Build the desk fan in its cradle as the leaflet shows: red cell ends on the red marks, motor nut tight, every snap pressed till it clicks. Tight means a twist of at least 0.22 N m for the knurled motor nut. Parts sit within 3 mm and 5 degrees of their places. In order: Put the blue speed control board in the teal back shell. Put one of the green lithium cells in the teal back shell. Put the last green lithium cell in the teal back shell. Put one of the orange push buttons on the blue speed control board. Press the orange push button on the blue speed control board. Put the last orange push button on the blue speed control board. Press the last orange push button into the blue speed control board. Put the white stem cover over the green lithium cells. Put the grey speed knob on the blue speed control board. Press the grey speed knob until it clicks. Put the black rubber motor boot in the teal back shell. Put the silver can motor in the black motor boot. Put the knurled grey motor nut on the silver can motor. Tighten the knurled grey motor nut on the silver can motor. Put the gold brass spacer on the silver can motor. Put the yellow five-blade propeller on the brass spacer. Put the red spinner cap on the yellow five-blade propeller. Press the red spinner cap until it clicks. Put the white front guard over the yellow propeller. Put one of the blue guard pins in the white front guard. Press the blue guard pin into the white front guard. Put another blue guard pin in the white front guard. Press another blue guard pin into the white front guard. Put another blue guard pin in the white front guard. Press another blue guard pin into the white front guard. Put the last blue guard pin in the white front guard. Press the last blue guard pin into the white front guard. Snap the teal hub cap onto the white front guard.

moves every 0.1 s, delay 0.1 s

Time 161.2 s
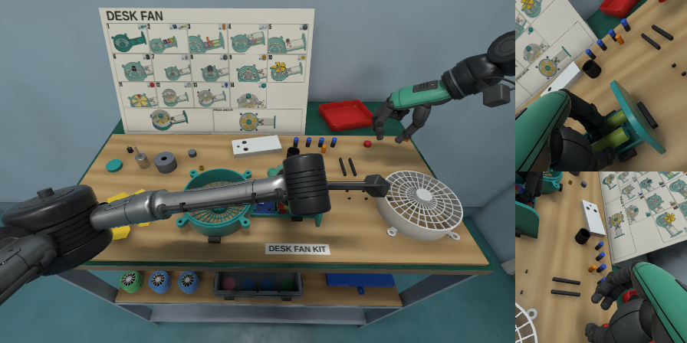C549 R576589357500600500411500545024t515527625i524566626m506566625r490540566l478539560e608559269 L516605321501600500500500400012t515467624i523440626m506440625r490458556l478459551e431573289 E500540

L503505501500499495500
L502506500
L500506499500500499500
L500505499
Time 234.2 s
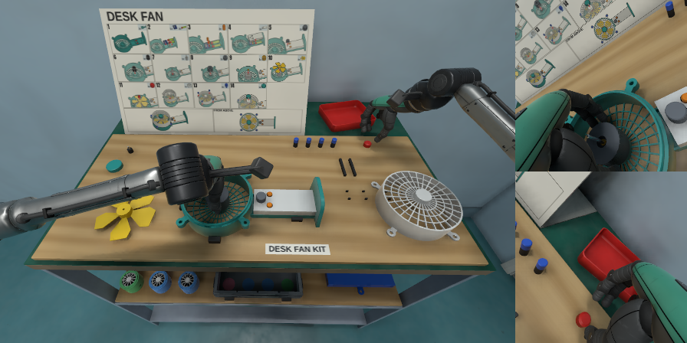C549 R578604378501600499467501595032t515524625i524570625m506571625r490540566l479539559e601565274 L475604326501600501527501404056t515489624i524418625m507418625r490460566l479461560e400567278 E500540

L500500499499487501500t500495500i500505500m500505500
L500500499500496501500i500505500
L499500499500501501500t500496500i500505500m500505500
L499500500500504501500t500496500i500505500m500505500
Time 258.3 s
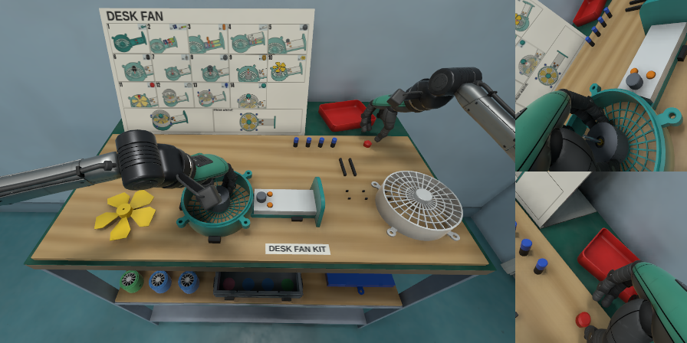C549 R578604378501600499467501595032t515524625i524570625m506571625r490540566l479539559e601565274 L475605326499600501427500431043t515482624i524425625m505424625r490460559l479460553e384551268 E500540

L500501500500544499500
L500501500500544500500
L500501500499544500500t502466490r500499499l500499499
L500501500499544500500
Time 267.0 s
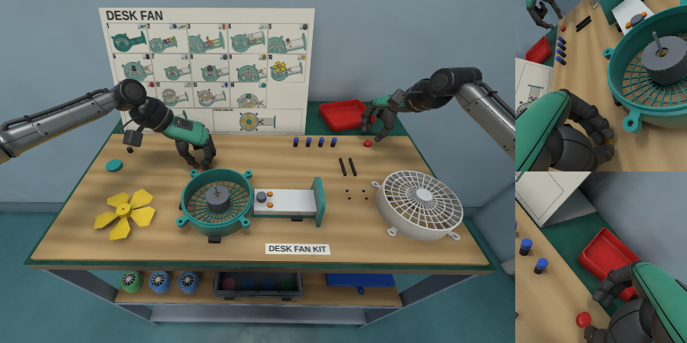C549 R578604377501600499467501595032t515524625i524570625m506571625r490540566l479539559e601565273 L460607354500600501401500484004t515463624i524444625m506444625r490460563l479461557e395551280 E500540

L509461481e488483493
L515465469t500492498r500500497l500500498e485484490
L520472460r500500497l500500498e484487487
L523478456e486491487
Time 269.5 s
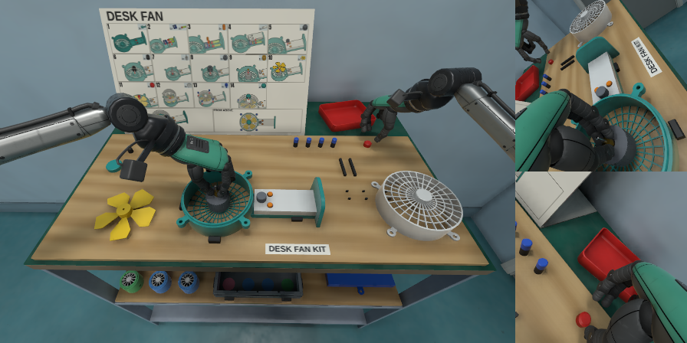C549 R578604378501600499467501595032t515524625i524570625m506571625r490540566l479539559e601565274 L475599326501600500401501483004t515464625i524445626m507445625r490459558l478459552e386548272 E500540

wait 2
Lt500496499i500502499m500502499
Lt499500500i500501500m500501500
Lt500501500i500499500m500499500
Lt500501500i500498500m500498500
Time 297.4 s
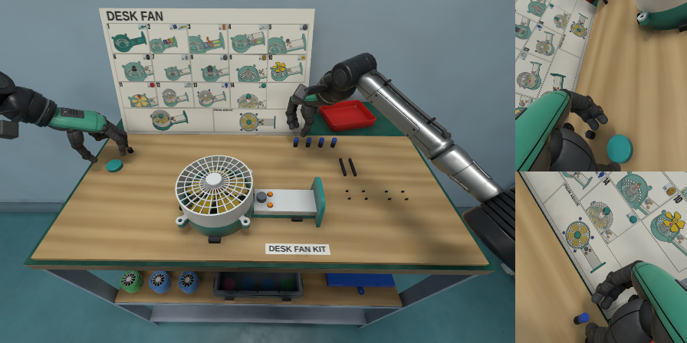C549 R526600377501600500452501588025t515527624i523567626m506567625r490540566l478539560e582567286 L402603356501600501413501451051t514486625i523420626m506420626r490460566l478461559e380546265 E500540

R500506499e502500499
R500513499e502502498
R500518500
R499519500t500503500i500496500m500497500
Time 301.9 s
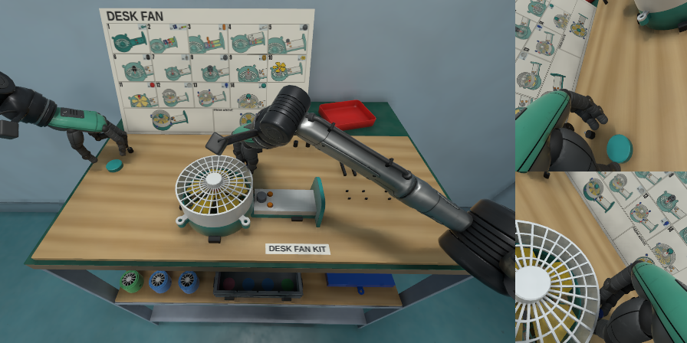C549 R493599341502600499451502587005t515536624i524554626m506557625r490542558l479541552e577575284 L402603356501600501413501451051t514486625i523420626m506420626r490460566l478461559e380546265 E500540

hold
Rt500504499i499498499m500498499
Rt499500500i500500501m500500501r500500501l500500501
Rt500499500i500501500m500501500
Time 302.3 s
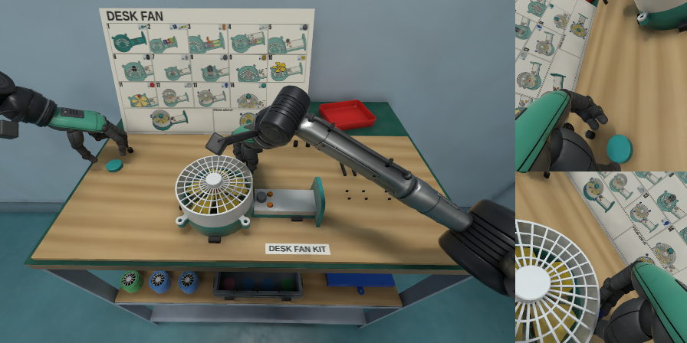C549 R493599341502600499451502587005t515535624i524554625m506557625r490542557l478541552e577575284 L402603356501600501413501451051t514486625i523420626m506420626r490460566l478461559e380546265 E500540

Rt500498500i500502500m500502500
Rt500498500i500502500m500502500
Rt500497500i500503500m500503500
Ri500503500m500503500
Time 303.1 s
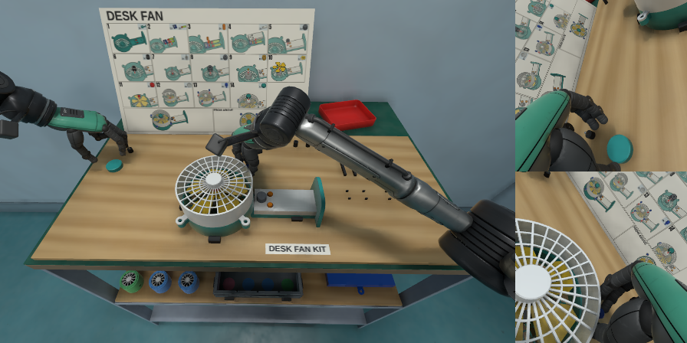C549 R493600341502600499451502587016t515531624i524562626m506562625r490542561l478540556e577575284 L402603356501600501413501451051t514486625i523420626m506420626r490460566l478461559e380546265 E500540

R500491499l500500502
R500487500r500499503
R500486500
R499489504
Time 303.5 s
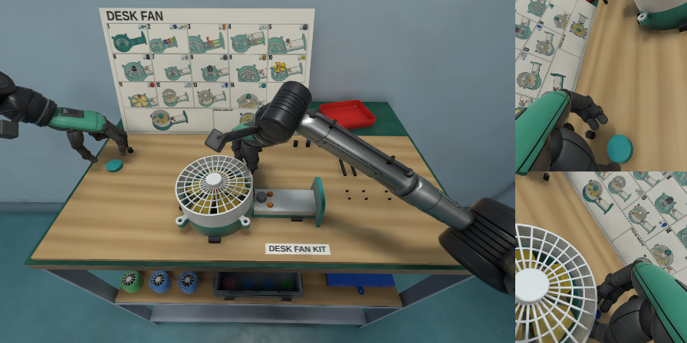C549 R493596341502600499451502587016t515531624i524563626m506562625r490540565l478540558e576574285 L402603356500600501413501451051t514486625i523420626m506420626r490460566l478461559e380546265 E500540

R495494510501500501500l501499501
R494500512r500500501
R497504507
R499506502
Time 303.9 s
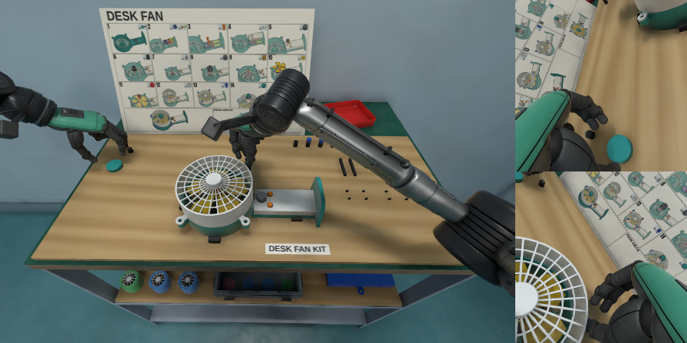C549 R491595344501600500451501587016t515531624i524563626m506562625r490541566l479539559e574573286 L402603356500600501413501451051t514486625i523420626m506420626r490460566l478461559e380546264 E500540

R501508500
R501510500
R503515500t499500500
R503516501500501500500
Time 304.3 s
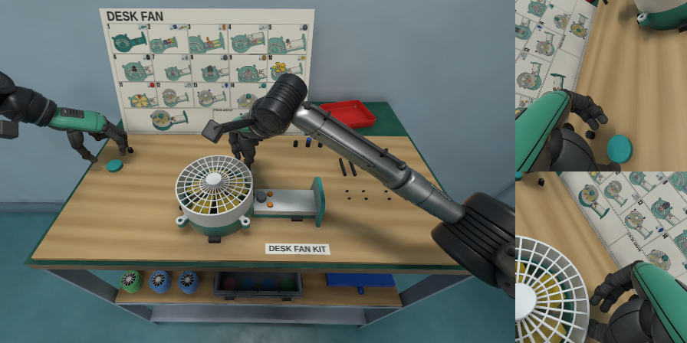C549 R491597345500600500451500587016t516532624i524563626m506562625r490541566l479539559e574574286 L402603357500600501413501451051t514486625i523420626m506420626r490460566l478461559e380546265 E500540

Rt498500500
hold
Rt497499501
hold
R502509501
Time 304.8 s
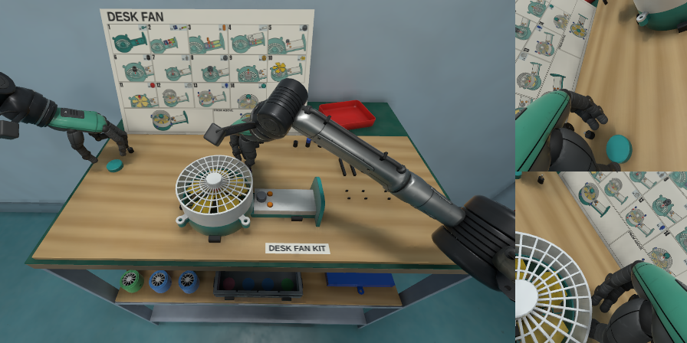C549 R491598345500600500452500588016t516532624i524563626m506562625r490541566l479539559e574574286 L402603357501600501413501451051t514486625i523420626m506420626r490460566l478461559e380546265 E500540

R502498501
R503485502t497496501i500502500m500503500
R505470505501498500500t497493500i500504499m500505500
R510464507501496500500t501496500i500504500
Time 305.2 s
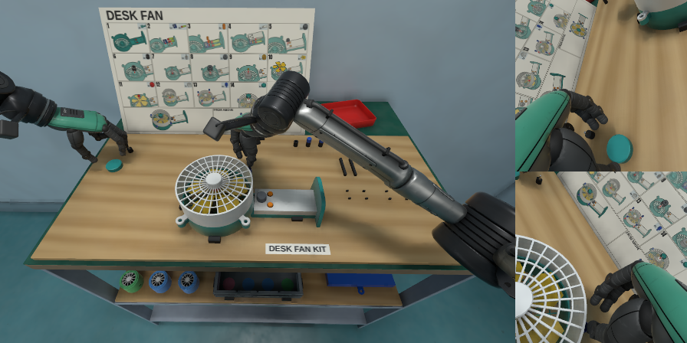C549 R492592345501600500451501587021t513529625i524564625m506565625r490541566l479539559e575572286 L402603356501600501413501451051t514486625i523420626m506420626r490460566l478461559e380545264 E500540

R523474515501492500500
R536490525500488500500e522487498
R543503531500486500500
R543508532500485500500
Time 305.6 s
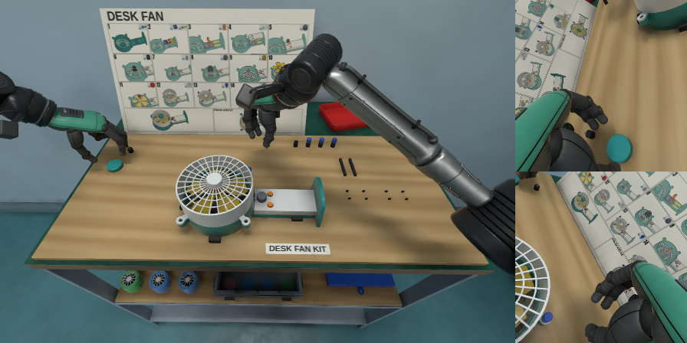C549 R504586354501600500439500579026t515527625i524567626m506567625r490541566l479539559e581567287 L402603357501600501413501451051t514486625i523420626m506420626r490460566l478461559e380546265 E500540

R542512530500485500500
R542513530500486500500
R541515530500486500500
R540515530500486501500
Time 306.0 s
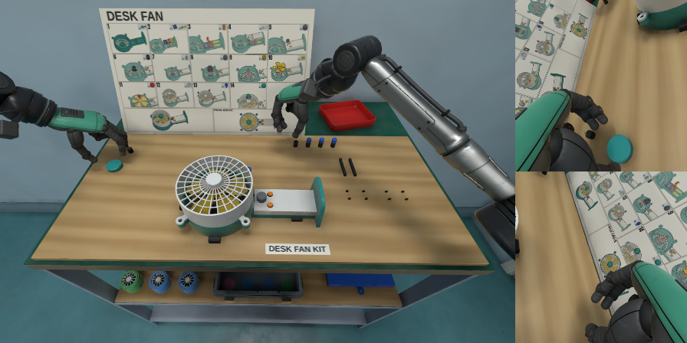C549 R521592367501600500424501565026t515527625i524567626m506567625r490541566l479539559e585565286 L402603356501600501413501451051t514486625i523420626m506420626r490460566l478461559e380546265 E500540

R537516527500487500500
R532517523501489500500
R521515515501492500500
R511513508
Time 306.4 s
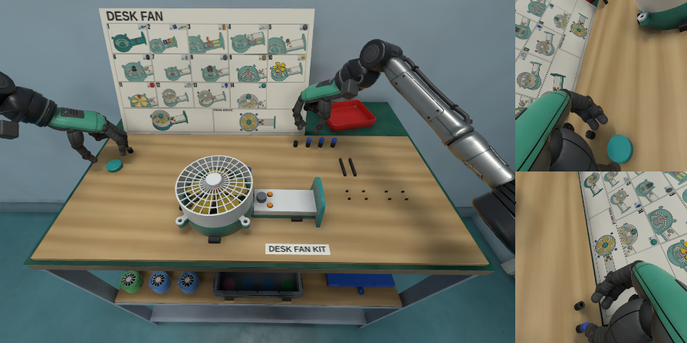C549 R534598376500600500415500553026t515527625i524567626m506567625r490541566l479539559e582563288 L402603356500600501413501451051t514486625i523420626m506420626r490460566l478461559e380546264 E500540

R504508503
hold
hold
hold
R501506499
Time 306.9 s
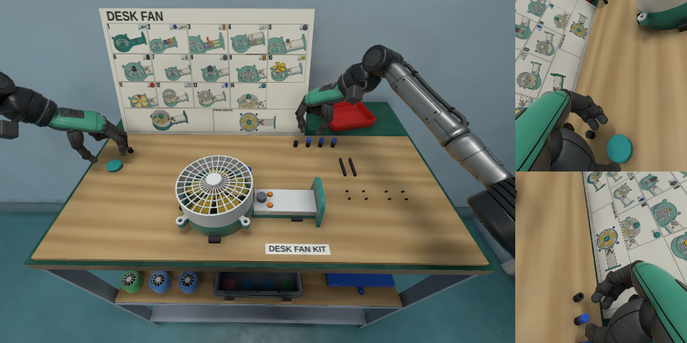C549 R535600377500600500415500552026t515527625i524567626m506567625r490541566l479539559e582563288 L402603356500600501413501451051t514486625i523420626m506420626r490460566l478461559e380546265 E500540

R501512499500499499500
R501518499
R499518500500500500500t500506500i500496500m500497500
R500514500t500508500i500494500m500495500
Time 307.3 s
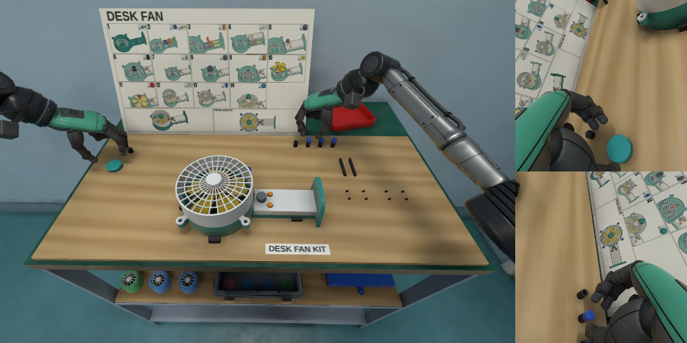C549 R535606377501600500414501551025t515527625i524567626m506567625r490541566l479539559e581565288 L402603356500600501413501451051t514486625i523420626m506420626r490460566l478461559e380546265 E500540

R500508500i500493500
Rt500506500i499493500m500495500
Rt500506500i499493500m500495500
Rt500506500i500493500m500495500
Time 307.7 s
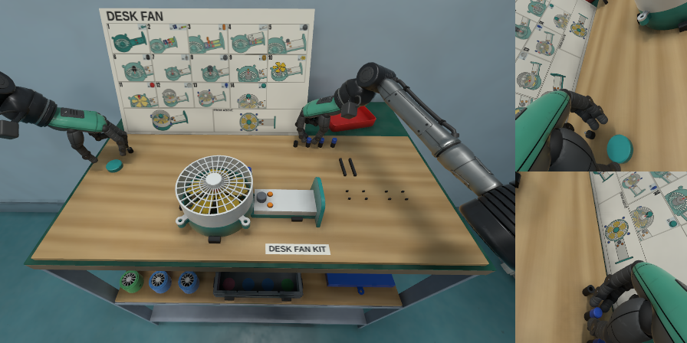C549 R535609377501600500414501552010t515535625i524559626m506561625r490541566l479539559e581566287 L402603356500600501413501451051t514486625i523420626m506420626r490460566l478461559e380546265 E500540

Rt500501499i500498499m500495500
R500500500t501506498i500496498m500499499
Rt501511497i499495498m500498498r500500499l500501499
Rt501513496m500498498r500500497l500500497
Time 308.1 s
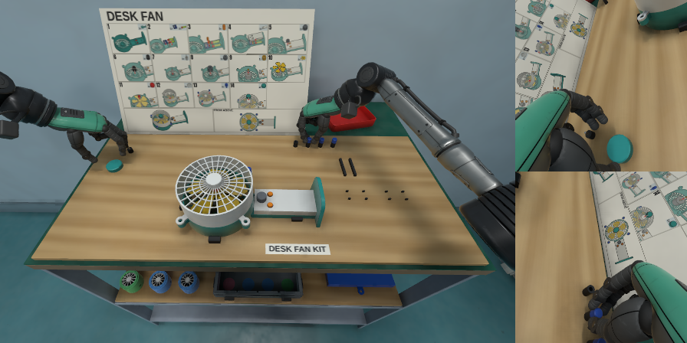C549 R535609377501600500414501552006t515536625i524556626m506558626r490541566l479539559e581566287 L402603356501600501413501451051t514486625i523420626m506420626r490460566l478461559e380546265 E500540

R500495499t501510498
R500486500r500500497l501500497
R493477494i498494498m500495498r500500497
R481472483t502509497l501501498
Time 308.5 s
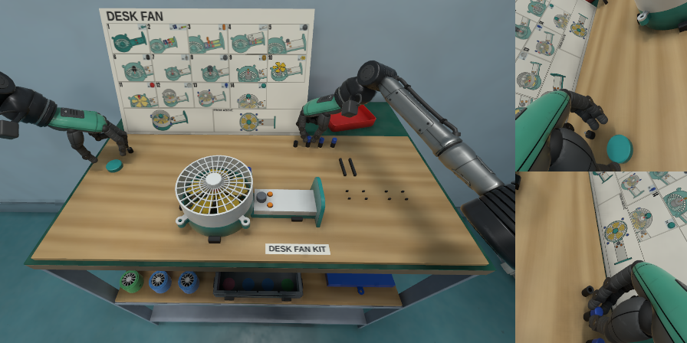C549 R535605377501600500414501552005t514538625i525556626m506559625r490540563l479539556e582565287 L402603356500600501413501451051t514486625i523420626m506420626r490460566l478461559e380546265 E500540

R469473471r500500497l500501498
R463475465t503510497e510502494
R460478463t503511496i499493498r500501497l500501498
R459480462m500495498
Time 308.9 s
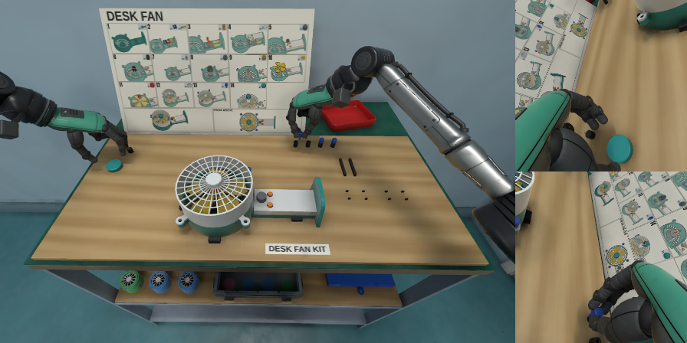C549 R523595365501600501414501552005t514538625i524556626m506559625r490540559l479540554e586566285 L402603356501600501413501451051t514486625i523420626m506420626r490460566l478461559e380546265 E500540

R458481462r500501498l500501498
R457482462
R457483462r499501498
R458483462
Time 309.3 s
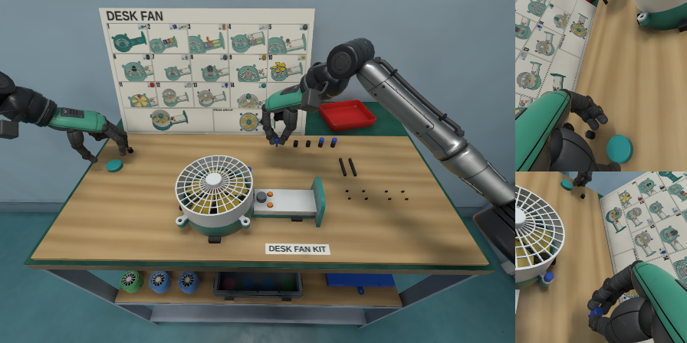C549 R505587350501600500414501552004t515538625i525556626m506559625r490542557l478541551e583567286 L402603356501600501413501451051t514486625i523420626m506420626r490460566l478461559e380546265 E500540

R458484461
R458484461
R457486461
R457487461
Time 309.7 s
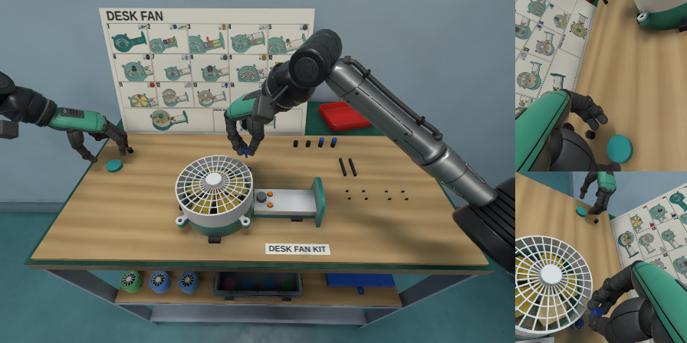C549 R488581334501600500414501552004t515538625i525556626m506559625r490542556l478541551e576568289 L402603356500600501413501451051t514486625i523420626m506420626r490460566l478461559e380546265 E500540

R457490461
R456492461
R457499461
R458508462
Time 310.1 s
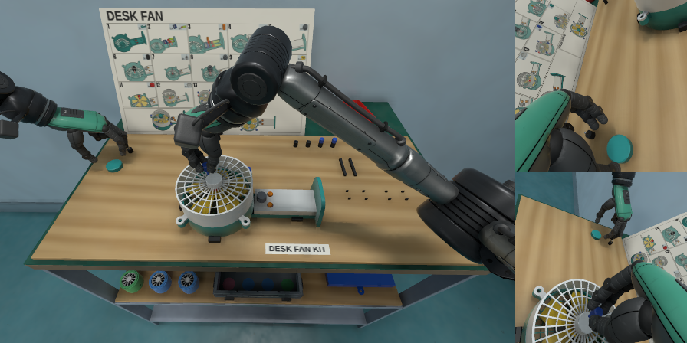C549 R470577318501600500414501552004t515538625i525556626m506559625r490542556l478541551e563568292 L402603356500600501413501451051t514486625i523420626m506420626r490460566l478461559e380546265 E500540

R467522470
R482536483
R494540494e506515491
R500532499
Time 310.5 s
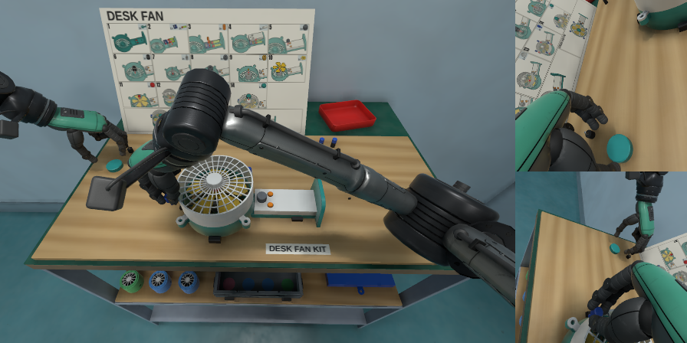C549 R460588308501600500414501552004t515538625i525556626m506559625r490542556l478541551e558573290 L402603356501600501413501451051t514486625i523420626m506420626r490460566l478461559e381546265 E500540

R500519500
hold
R500502500t504511497i497493497r500501499
hold
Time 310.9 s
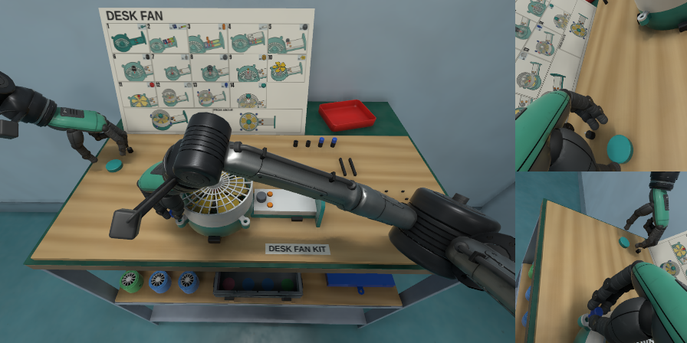C549 R459595308501600500414501551004t515538625i525556626m506559625r490542556l478541551e559574289 L402603356501600501413501451051t514486625i523420626m506420626r490460566l478461559e380546265 E500540

hold
R503502501499500501500
R504505502498500502500
R503507501
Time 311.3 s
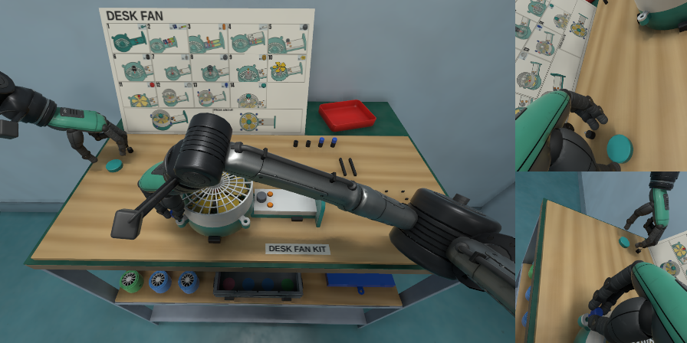C549 R460596309500600499414500551005t515538625i524556626m506558625r490543556l478541551e561575288 L402603356501600501413501451051t514486625i523420626m506420626r490460566l478461559e380546265 E500540

R501506501
R500507500
R500507500
R500506500
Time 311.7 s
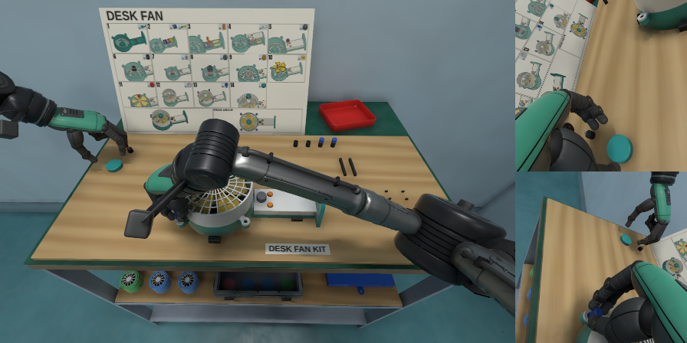C549 R460598309499600498414500551005t515538625i524556626m506558625r490543556l478541551e562576287 L402603356501600501413501451051t514486625i523420626m506420626r490460566l478461559e380545265 E500540

hold
R501504500
hold
hold
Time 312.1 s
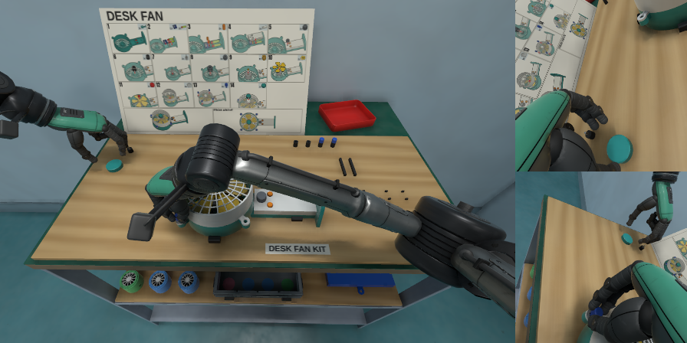C549 R460599309499600498414500551005t516538625i524556626m506558625r490543556l478541551e562577287 L402603356501600501413501451051t514486625i523420626m506420626r490460566l478461559e380546265 E500540

hold
R500501500t501506498i499497499m500498499
Rt500499500i500499500m500499500
Ri500501500m500501500
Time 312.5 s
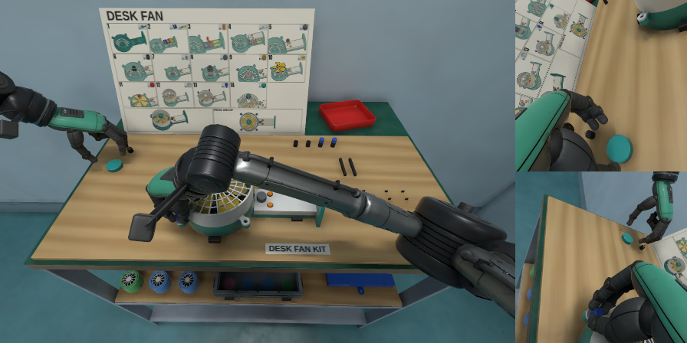C549 R460599309499600498414500551005t515537625i524556626m506558625r490543556l478541551e562577287 L402603356501600501413501451051t514486625i523420626m506420626r490460566l478461559e380546265 E500540

Rt500499500i500502500m500502500
Rt500498500i500503500m500503500
Rt500497500i500503500m500503500
Rt500494499i500505499m500506500r500499504l500499502
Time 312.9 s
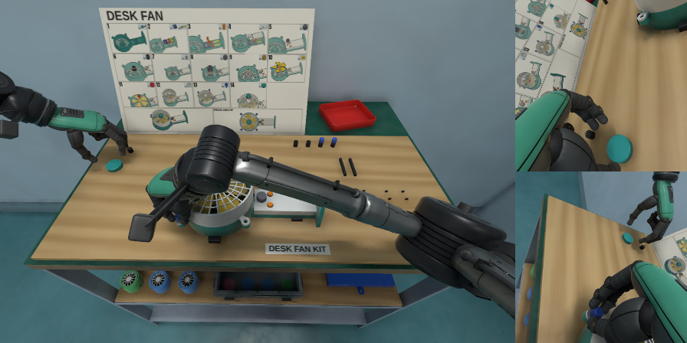C549 R460600309499600498414500551010t515535625i524559626m506561625r490543556l478541551e562577287 L402603356501600501413501451051t514486625i523420626m506420626r490460566l478461559e380546265 E500540

Rt500496499m500503500l500498505
Rt500498499i500502499m500501500r500498507
Rm500498500
R500497499t500501500r500501503l501500502
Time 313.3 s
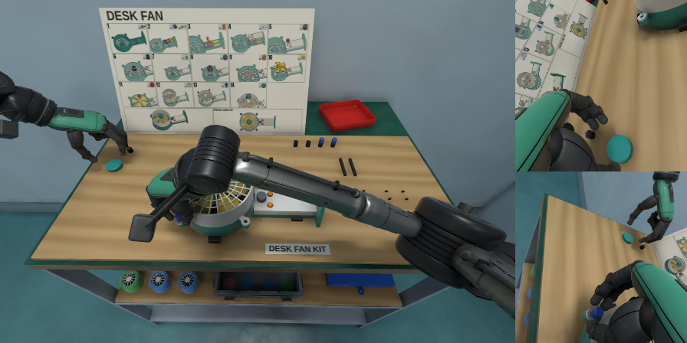C549 R460600309499600498414500551018t515531624i524563625m506564625r490541562l478539556e562577287 L402603356501600501413501451051t514486625i523420626m506420626r490460566l478461559e380546265 E500540

R500492499r500500502
R500487500r500500502l501500502
R500486500l500500502
R496489502501500499500r500500501
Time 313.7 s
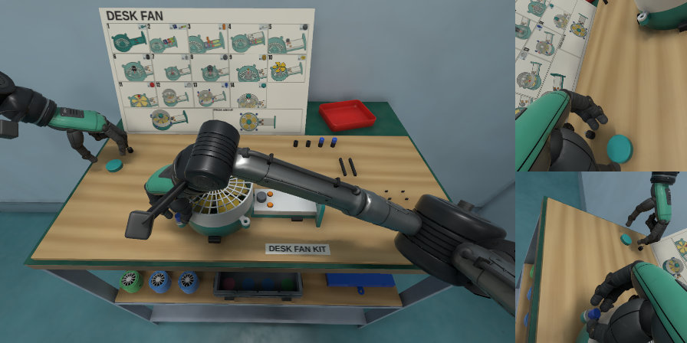C549 R460596309499600498414500551016t515531624i524563625m506563625r490541565l479539558e561575288 L402603356501600501413501451051t514486625i523420626m506420626r490460566l478461559e380546265 E500540

R488494507r500499501l500500501
R486500508501500498500
R492504504501500499500
R498506501
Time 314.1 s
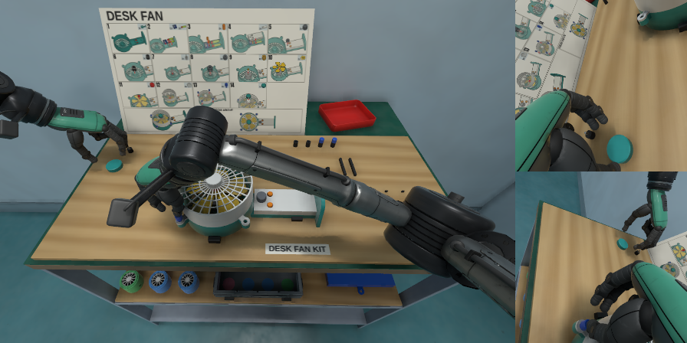C549 R456595311501600499414501551016t515531624i524563625m506563625r490540566l478539559e556574289 L402603356500600501413501451051t514486625i523420626m506420626r490460566l478461559e380546264 E500540

R501508500
R501510500
R502515501
R503516502i500500501
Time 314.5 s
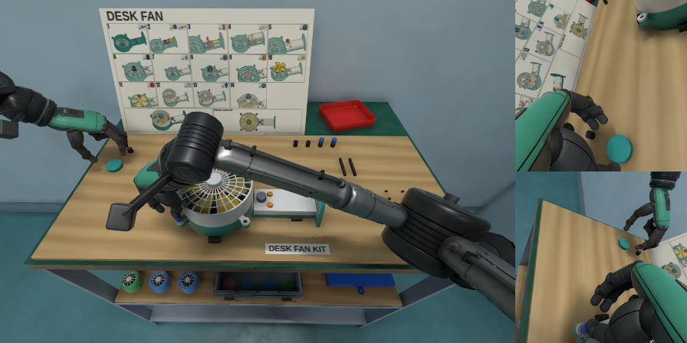C549 R456597311500600500414500551015t516533624i524563625m506563625r490540566l478539559e557575289 L402603357500600501413501451051t514486625i523420626m506420626r490460566l478461559e380546265 E500540

Rt498498501
Rt498497501
Rt497496502
Rt497495502
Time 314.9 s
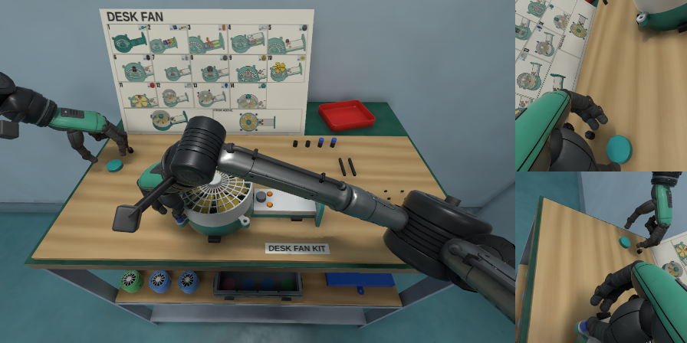C549 R456598312500600500414500551013t516534624i524563626m506563625r490540566l478539559e557575289 L402603357500600501413501451051t514486625i523420626m506420626r490460566l478461559e380546265 E500540

R501508501t497494502
R501497501
R501482501t497490502i500502500m500502501
R500463501t498490501i500504500m500504501
R502451500t500497499m500504500
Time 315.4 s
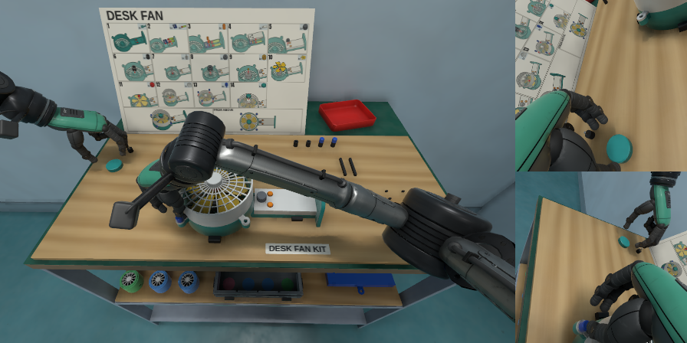C549 R457593311501600500414501551022t514527626i524564626m506564625r490540566l478539559e556572290 L402603356501600501413501451051t514486625i523420626m506420626r490460566l478461559e380545264 E500540

R509449505t501501499
R518455512
R531471523t501501500
R540488530e531493500
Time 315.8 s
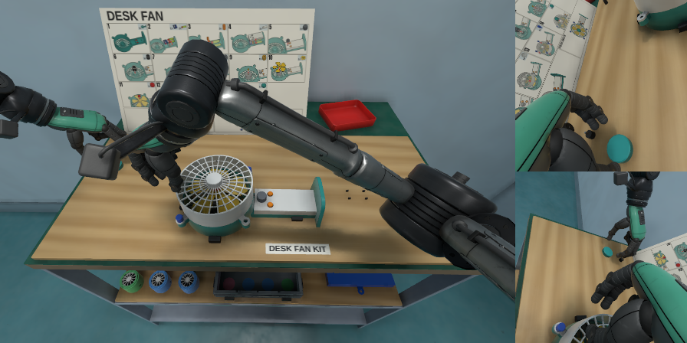C549 R462574315500600500414500552026t514526625i524566626m506567625r490540566l478539559e558565294 L402603356501600501413501451051t514486625i523420626m506420626r490460566l478461559e380546265 E500540

R546501534
R547506535
R547510534
R546512534
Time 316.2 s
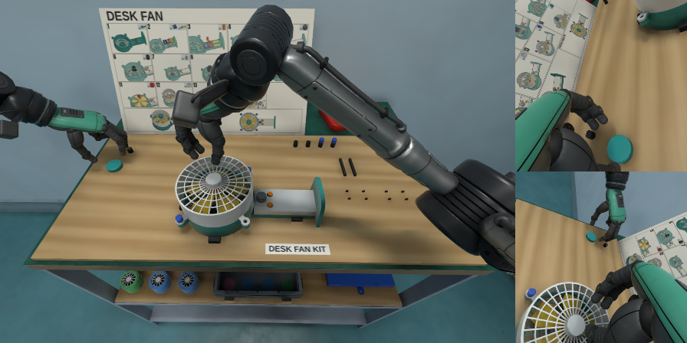C549 R480575329500600500414500552025t515526625i524567626m506567625r490540566l478539559e572566291 L402603356501600501413501451051t514486625i523420626m506420626r490460566l478461559e380546265 E500540

R545513534
R545514534
R545515533
R545516533
